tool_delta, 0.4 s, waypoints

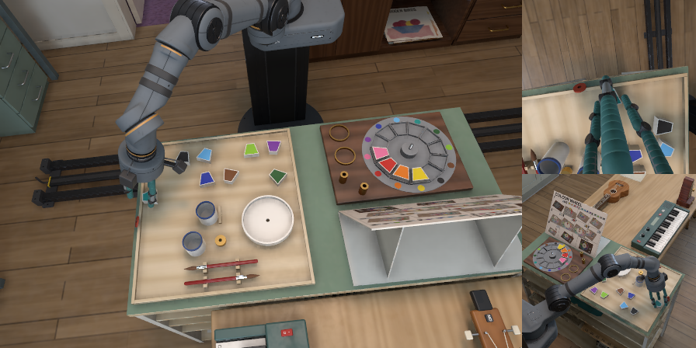R -372 837 432, -31 95 -6, -62 -15 77, 54. Base. Camera 880, -6 87 50, 100 7 0

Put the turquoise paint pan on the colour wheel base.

R499500506500500500461
